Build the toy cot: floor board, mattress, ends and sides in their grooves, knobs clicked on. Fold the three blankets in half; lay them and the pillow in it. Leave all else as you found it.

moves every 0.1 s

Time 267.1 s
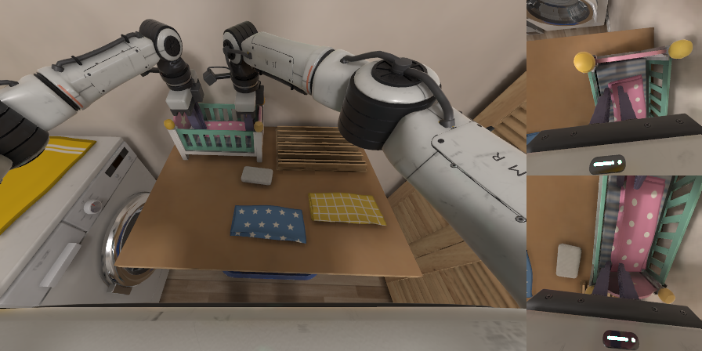C552 R488595369501599517503483599018e535530299 L447595371500599517503483599018e407538296 E500552

R500483499 L500484499499500500500
R499479498499500500500 L500479498
R500477498 L500476498499500500500
R501475497 L501475496
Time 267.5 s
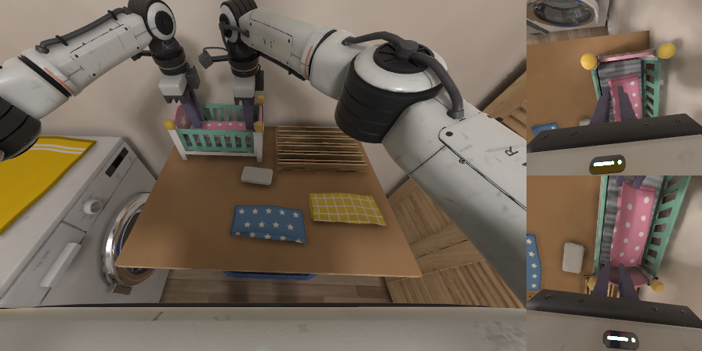C552 R488586369501599516503484599018e532526298 L447586370501599516503484599018e408534296 E500552

R501476495 L501476494
R501478494 L501479494
R501482493 L501482494
R502487495 L501488495
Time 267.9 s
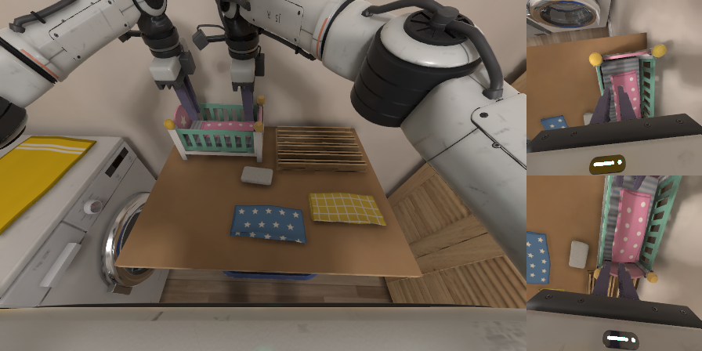C552 R489577366501599516503484599018e536520298 L447577367501599516502484599018e407530296 E500552

R501492497 L501492497
L500496498
R500499499
hold
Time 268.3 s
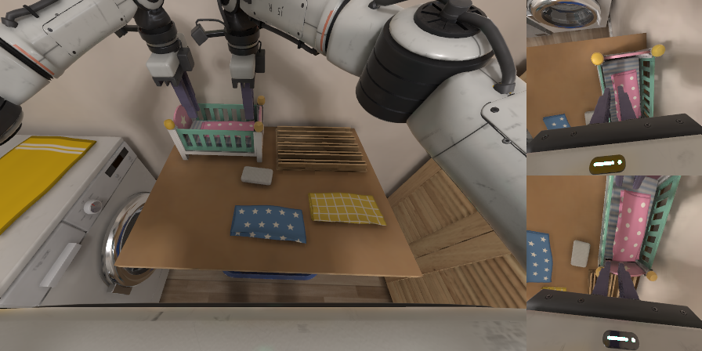C552 R489575366501599516503484599018e537519298 L447575367501599516503484599018e407529296 E500552

R500500500
R500501500500500500503 L500500500500500500503
R501500497 L501500497
R503500493500500500504 L503500493500500500504e496496499
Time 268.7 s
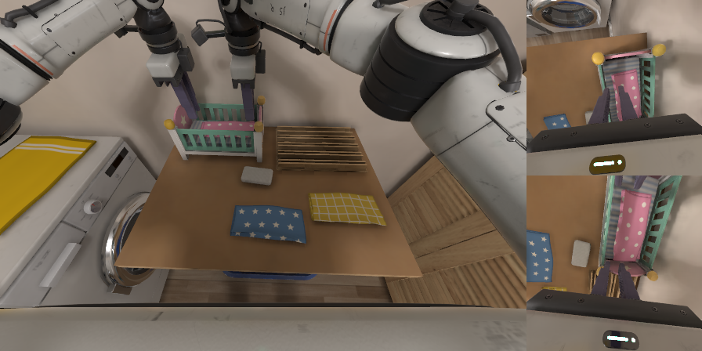C552 R489576365501599516503484599022e538518299 L448576366501599516503484599022e407529296 E500552

R506499487 L506499487
R508499482499500500500 L508499482
R510499477 L509500478499500500500
R511499474499500500505 L510499476499500500505
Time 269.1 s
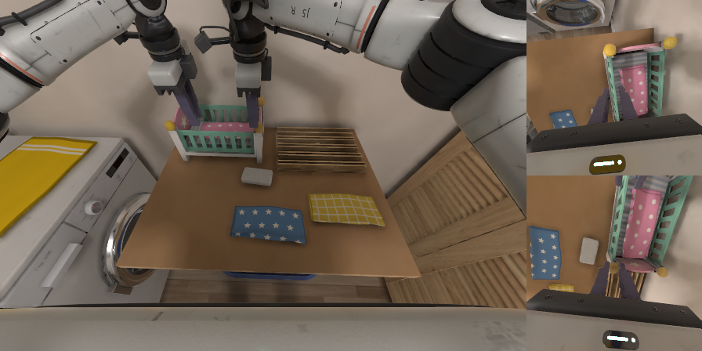C552 R493576356501599516503484599027e551516301 L451576358500599516502484599027e403530294 E500552

R512499473 L511499474499500500500
R511500474498500500500 L511500473498500500500
R511501474 L511501474
R511501474498501500500 L510501475498501500500
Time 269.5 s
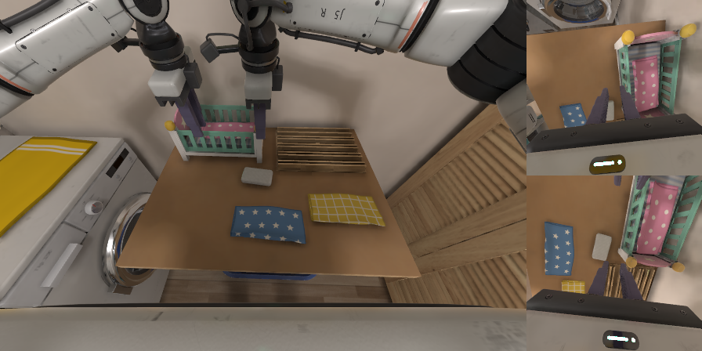C552 R498576345501599515503485599027e563514301 L456576346500599514503486599027e400531292 E500552

R511501474 L511502475
R511503473498501500500e519495496 L512503475499501500500
R511505473498501500500 L511505475499501500500
R512507474498501500500 L511507475498501500500e498502499
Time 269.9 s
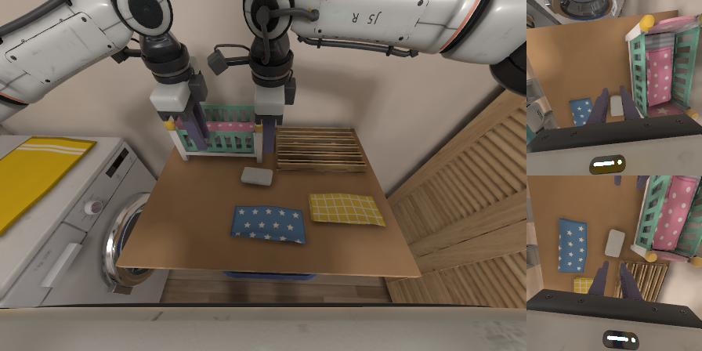C552 R503578333501599513504487599027e572512299 L461578335500599513504487599027e398532291 E500552

R511508474498501500500 L512509475498501500500e498502499
R511510473498501500500 L512510474498501500500e500503500
R511511473498501500500 L511511474498501500500e500504500
R512511474 L511512475
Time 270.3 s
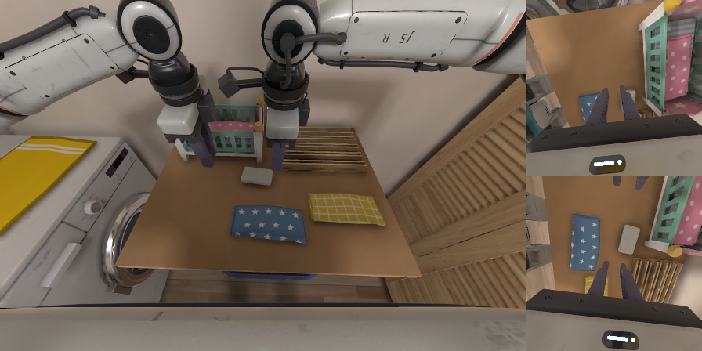C552 R507581323500599511506489599027e580513297 L466581325500599511505489599027e398533291 E500552

R511513475498501500500 L511513476499501500500
R511514475 L511514476498502500500
R511515475498501500500 L511515477
R511515475 L511516477498501500500
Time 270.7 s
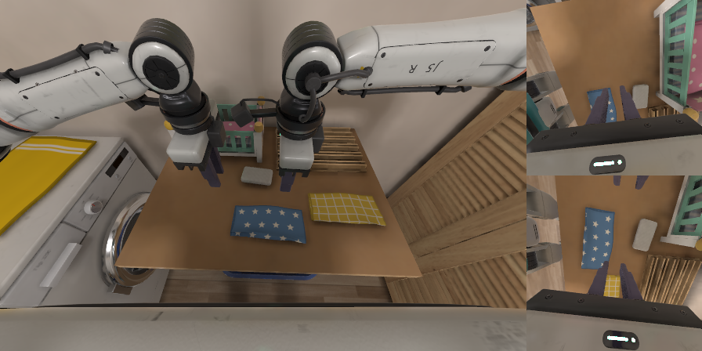C552 R513588310500600509507491599027e587515296 L471588313500600510507490599027e399536292 E500552

R510516476499501500500 L511516477
R509516477499501500500 L510516478499501500500
R509516478498501500500 L509516479499501500500
R509516479498501500500e506504498 L509517479498501500500
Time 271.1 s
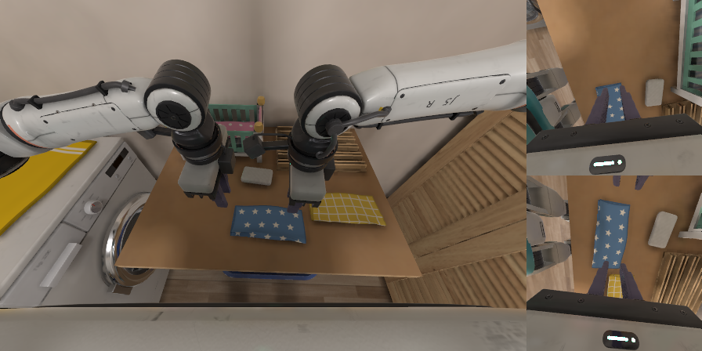C552 R517595300500600508509492599027e591518295 L476595304500600508509492599027e401540293 E500552

R509517479 L509517480
R508517480499501500500 L509517481499501500500
R507519480 L509519480499501500500
R507521480498500500500 L509520481
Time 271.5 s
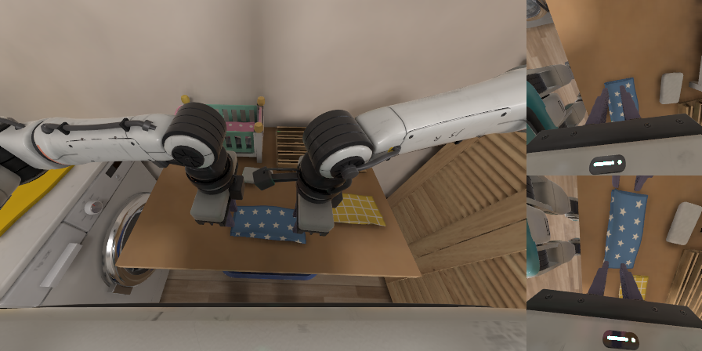C552 R520603291500600507510493599027e593521294 L480604295500600507510493599027e404545294 E500552

R507523483 L507523484499500500500
R505524488499500500500 L505524489498500500500
R502523494 L502522495
R500520498 L500519499
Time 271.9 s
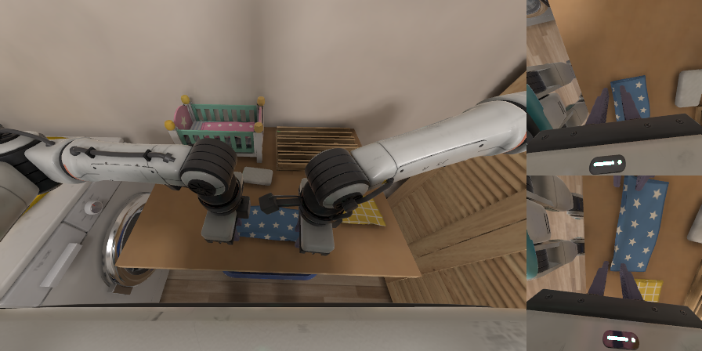C552 R522612287500600505510495599027e594528295 L481612291500600505510495599027e407551294 E500552

R500515500 L500515500
R500510501 L500510500
R500505501 L500505500
hold
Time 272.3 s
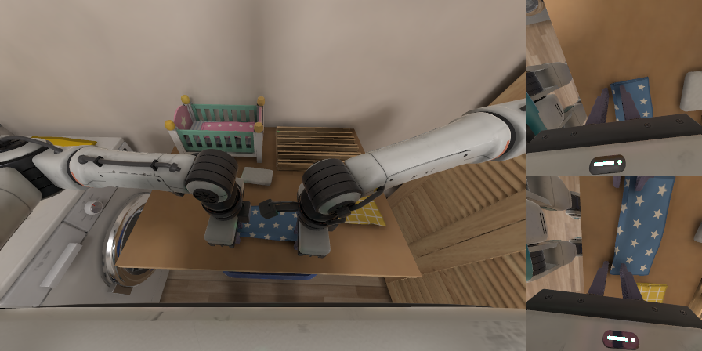C552 R522617287500600505510495599027e593531295 L481617291500600505510495599027e406553293 E500552

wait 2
R500500500
R500501500 L500501501
R500502500 L500503501
R500503500 L500503500
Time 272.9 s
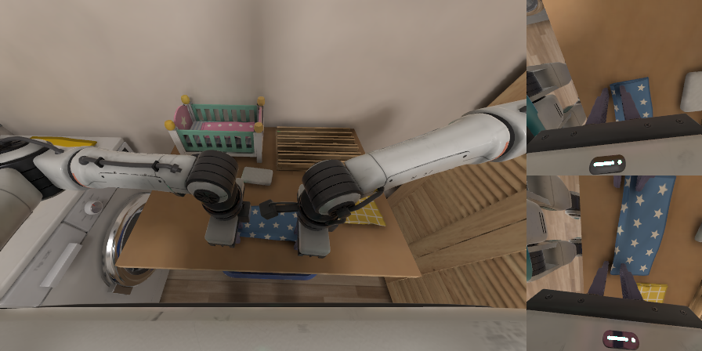C552 R522618287500600505510495599027e593531295 L481618291500600505510495599027e406554293 E500552

R500503500 L500503500
L500503500
R500503500 L500503500
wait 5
R500503500499500500497 L500503500500500500497
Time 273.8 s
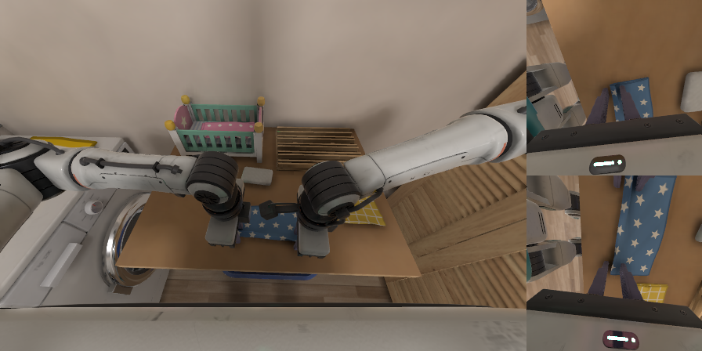C552 R522618287501600506510494599027e593531296 L481618291500600505510495599027e406554293 E500552

hold
R500503501500500500493 L500503500499500500493
R500503502 L500503501
R500503501499500500493 L500503502500500500489
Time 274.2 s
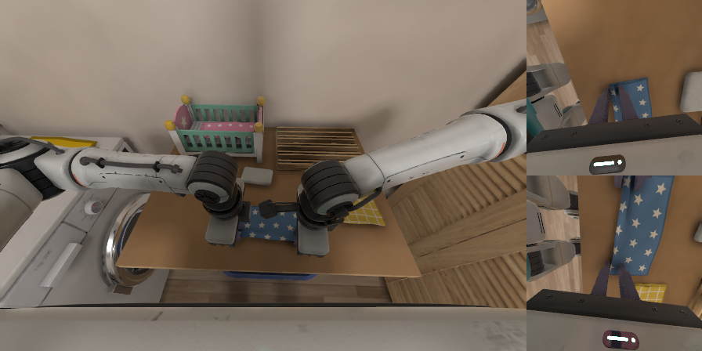C552 R522618288501600506510494599020e593531296 L481618292500600505510495599020e406554293 E500552

L500503501
R500503500499500501497 L500503501499500500493
R501503501 L500503502
R501503501499500500497 L500503502499500500497
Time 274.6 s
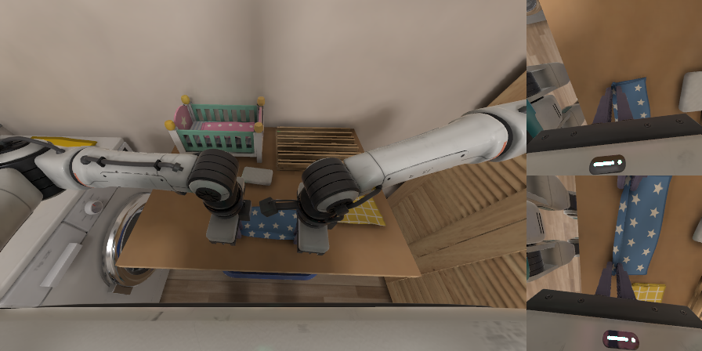C552 R522618288500600506510494599011e594531296 L482618293500600505510495599011e406554294 E500552

R501503502 L500503503
R501503502499500500496 L500503503500500500497
R501503503 L500503504
R501503504500500500500 L499503505
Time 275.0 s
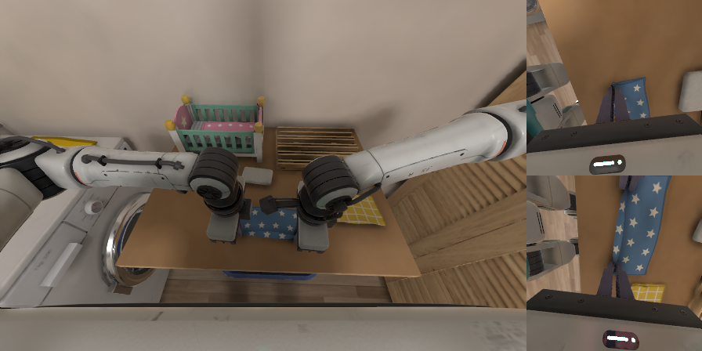C552 R522618289500600505510495599008e594531296 L482618293500600505510495599004e407554294 E500552

hold
R501503504 L499503505
hold
hold
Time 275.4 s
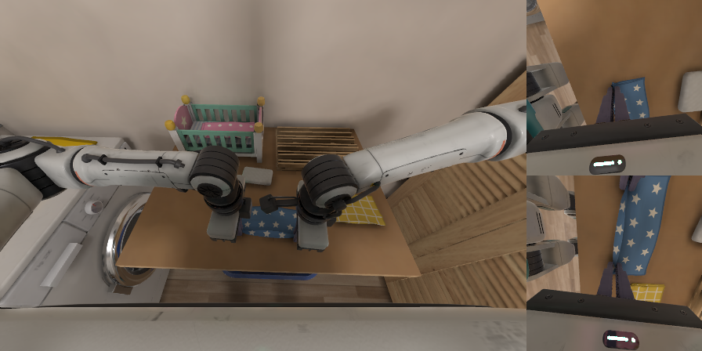C552 R522618290500600505510495599008e594531296 L482618294501600505510495599004e406554294 E500552

hold
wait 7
R501500504 L499500504
R501497504 L499497505
R501492504 L499492504
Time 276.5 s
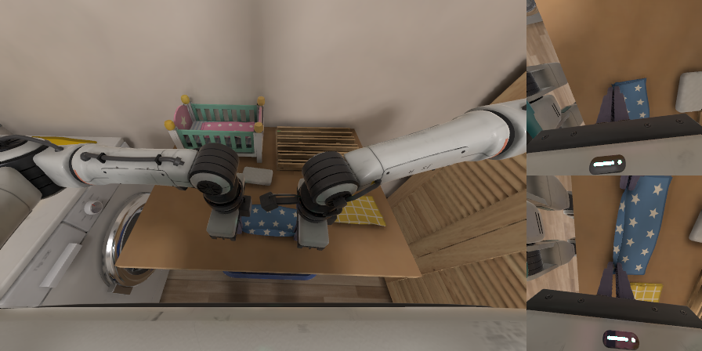C552 R522617290500600505510495599008e594531295 L482617294500600505510495599003e406553293 E500552

R500486504500500500500 L500486503
R499482505 L500482504
R499481507 L499481507
R498481509 L499481509
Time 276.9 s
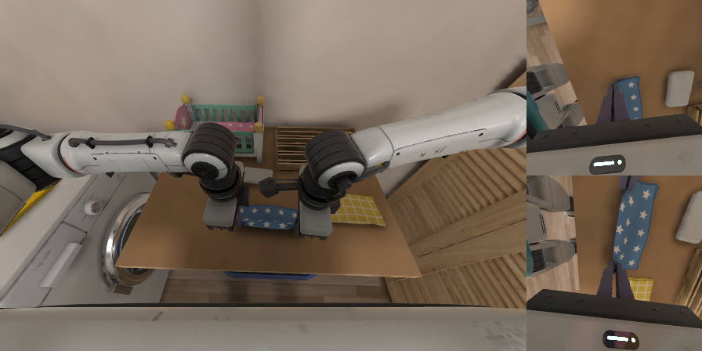C552 R522609293500600505510495599008e595527294 L481609297500600505510495599003e406549294 E500552

R498481510 L498482510
R498481511 L498482511
R498482511 L497482511
R498483512501500500500 L497482511501500500500
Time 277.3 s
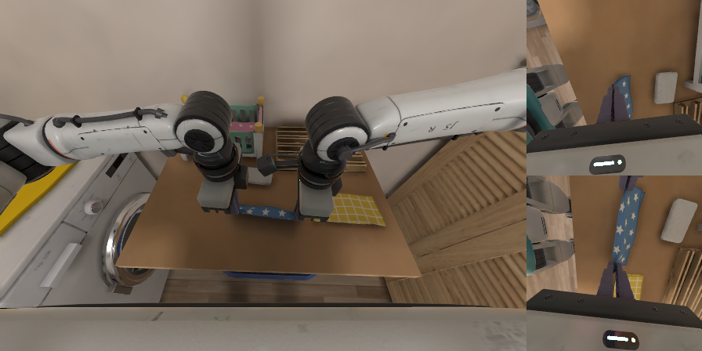C552 R521601298500600505510495599008e595523294 L480601302501600505510495599003e406545295 E500552

R497483512 L496482511
R496482512502499499500 L496482511502499500500
R495482512502499499500e495486500 L495483512
R495483512502499500500 L494483512502499500500
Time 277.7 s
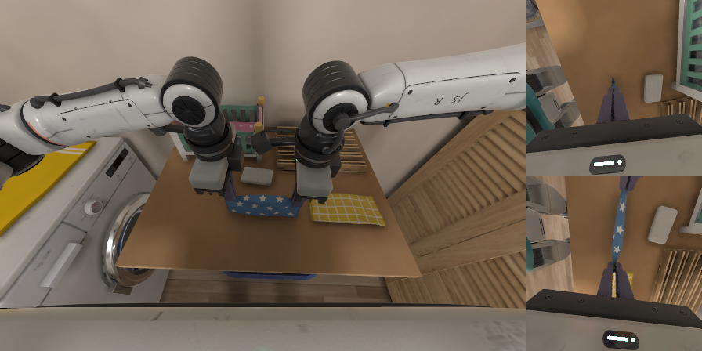C552 R519593303501600508509492599008e594518294 L479593307501600508509492599003e405541295 E500552

R495484513 L494483512
R495486512501500500500 L495485511501500500500
R496488510502500499500 L496488510501500500500e496484499
R497491507 L496492507e495483497
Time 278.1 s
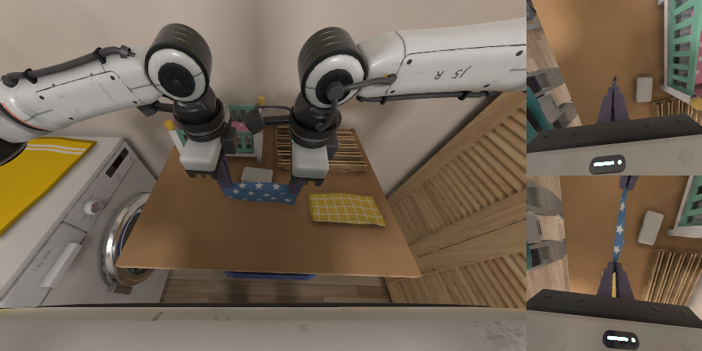C552 R517587308501600510508490599008e591515294 L476587311501600509509491599003e403536294 E500552

R498495504 L497494504501499500500e496489498
R499498503 L499497502e498494499
hold
R500500500
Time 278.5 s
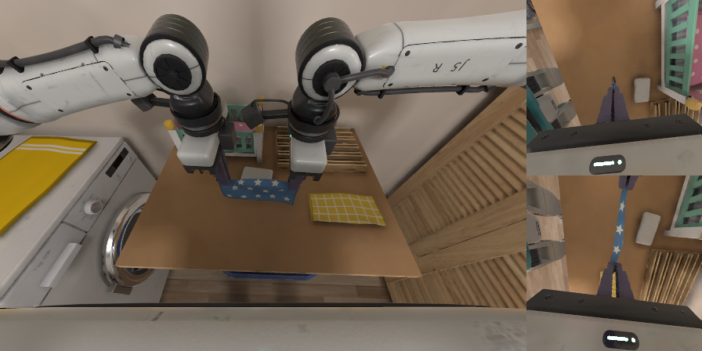C552 R517586309501600510508490599008e590514294 L476586312501599510508490599003e402532294 E500552

hold
hold
hold
hold
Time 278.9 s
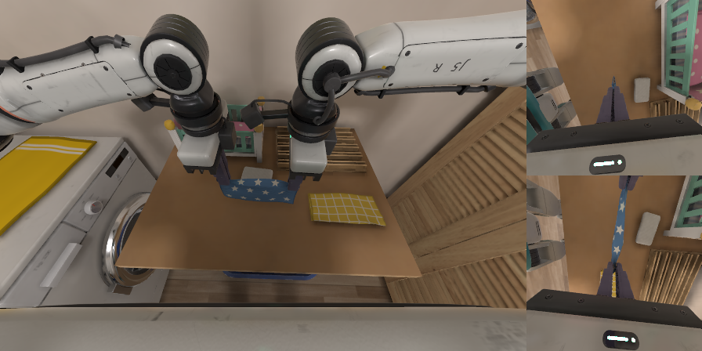C552 R517586309501600510508490599008e590514294 L476586312501599510508490599003e402532294 E500552

hold
hold
hold
hold
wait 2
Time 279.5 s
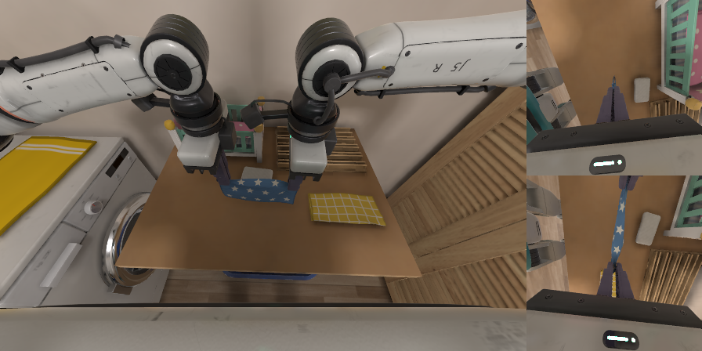C552 R517586309501600510508490599007e590514294 L476586312501599510508490599003e402532294 E500552

R499498502 L498498502
R497495504501499500500 L496495504501500500500
R494492506 L494492506
R492489509502500500500 L492489509502500500500
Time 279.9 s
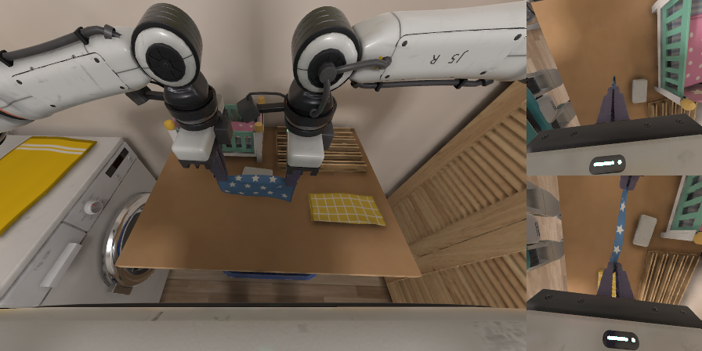C552 R515583311501599511508489599008e589513294 L474583314501599511508489599003e401531293 E500552

R490486513502500500500 L490486512502500500500
R488485515503499500500 L488485514503499500500
R488485515503499500500 L487485515503499500500
R488485516503500500500 L487485515503499500500
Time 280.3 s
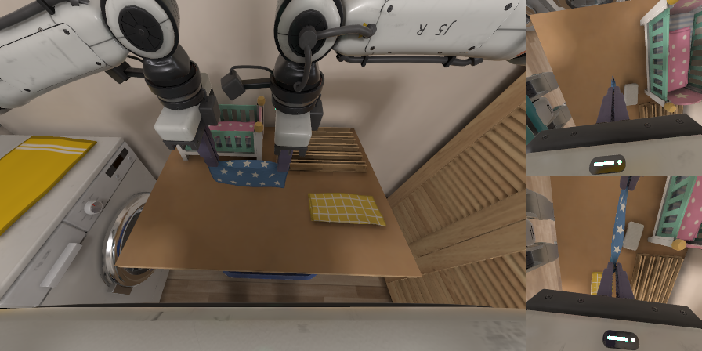C552 R510577316501599514507486599008e584510295 L470577319501599515507485599003e398529291 E500552

R488486517503500500500 L488486516
R488487517503499500500 L488487516503500500500
R488487517503499500500 L488487516503500500500
R489487517 L488487516503499500500
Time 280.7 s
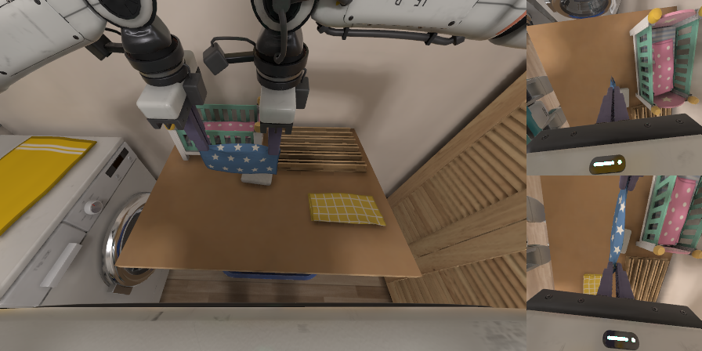C552 R504571325501598518506481598007e578508296 L464571327501598519506481598003e396527289 E500552

R489489517503500499500 L488489517503499500500
R488490518503500500500 L488490518503499500500
R487491518503499500500 L487490518503499500500
R487491519503499500500 L486490518503499500500
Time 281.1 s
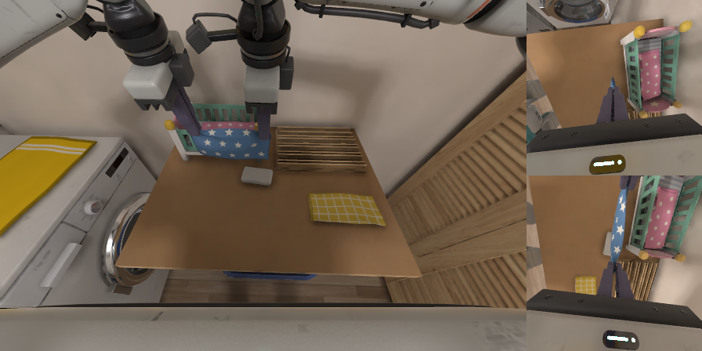C552 R499566333501598522505478597008e571506297 L458566335501597523505477597003e394525288 E500552

R486491519504499500500 L485491518503500500500
R485491519504499500500 L485491519504500500500
R485491520504500500500 L485491519504499500500
R485491521503500500500 L484491520503499500500
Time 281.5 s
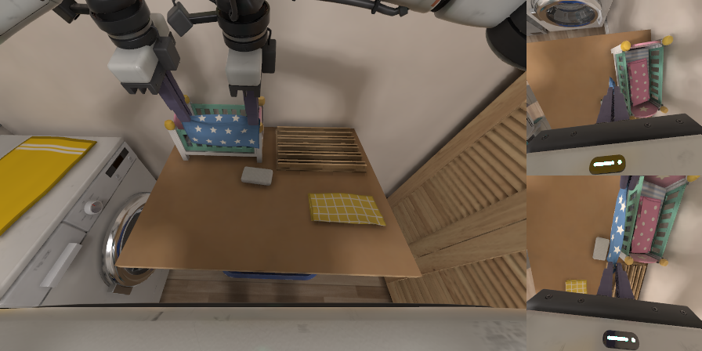C552 R492562341501596527505473596008e563505298 L451562343502596528504472596003e392525286 E500552

R486492521503499500500 L485492520503499500500e497495497
R487493521504499500500 L487493521504499500500
R490495521504499500500 L489494521504499500500
R492496522503499500500 L492496521503499501500
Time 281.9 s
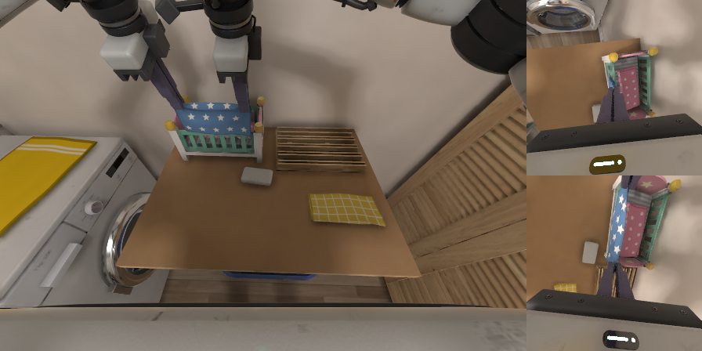C552 R487560351501595531503469595008e554505298 L446560352501595532503468595003e391524286 E500552

R495497523503500500500 L496498522503500501500
R498498523504500500500 L499499522504500500500
R500500523505500500500 L500500523504500500500
R501501525505500500500 L501501525504500500500
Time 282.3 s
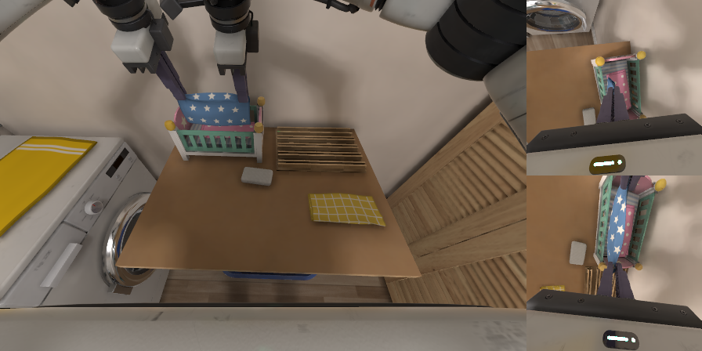C552 R486559361501593536503464593008e549507298 L445559362501593536503464593003e394524288 E500552

R502501526504500500500 L501502526505500500500
R502501527504500500500 L501502526505500500500
R501502526504500500500 L501502525504499500500
R501503525505500500500 L502503524504500500500
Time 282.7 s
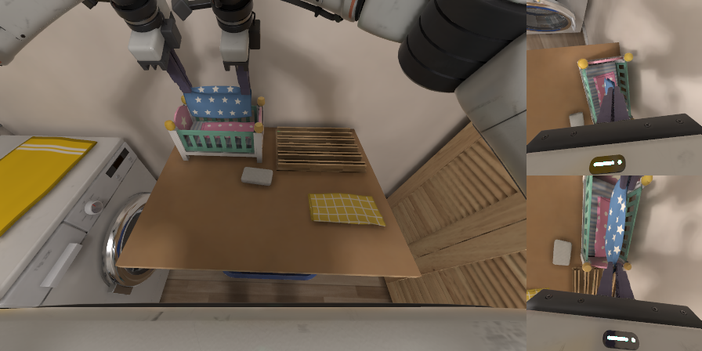C552 R487560372501591541503459591008e544510298 L446560374501591542503458591003e399524291 E500552

R502504523505500500500 L502504523505500500500
R502504522504500500500 L501505522505500500500e506500503
R501508520504500500500 L501507520504500500500
R501511519504500500500 L501510518504500500500
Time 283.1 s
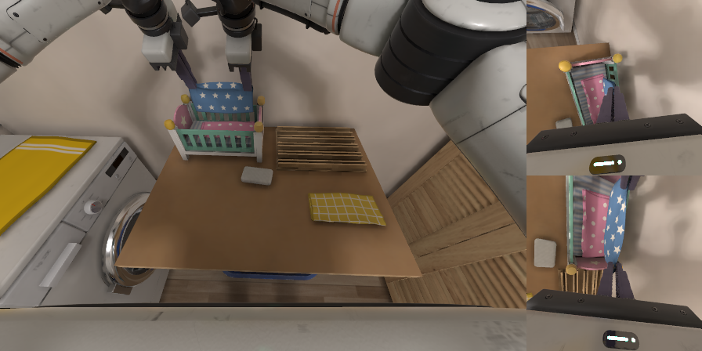C552 R487563382501589546503454589007e540513298 L447562383501588547503453588003e403524293 E500552

R501514518504500500500 L501515517504500500500
R501518517504500499500 L501518516504500500500
R501518514504500499500 L501518514503500500500
R500516511503500500500 L501516511503500500500
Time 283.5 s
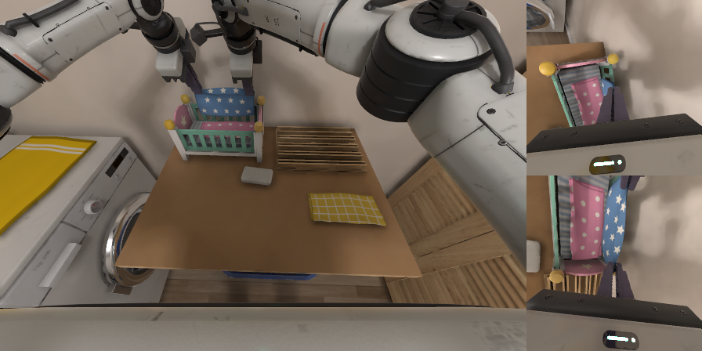C552 R488570388502586551502449586007e537518298 L447570389501586551503449586003e404529295 E500552

R501512508 L501512507
R501509505502500500500 L500508505502500500500
hold
hold
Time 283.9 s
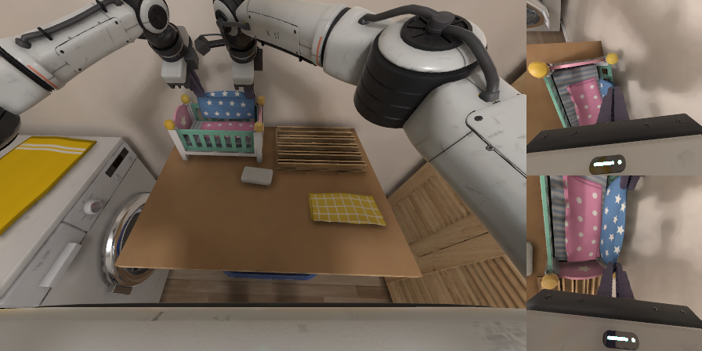C552 R488573390502585553503447585007e537521299 L447573391501585553503447585003e405531295 E500552

hold
hold
hold
R500500500
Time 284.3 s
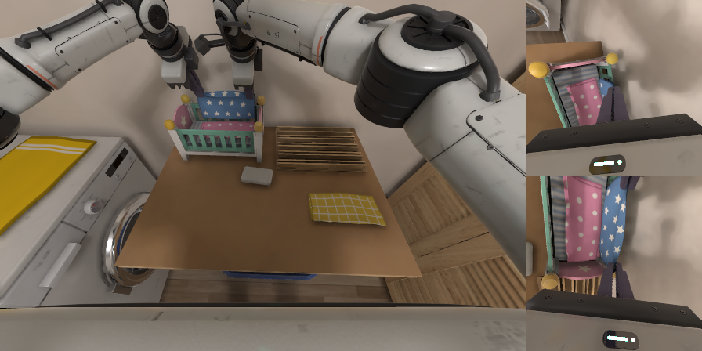C552 R488573390502585553503447585007e537520299 L447573391501585553503447585003e404531295 E500552

hold
hold
hold
hold
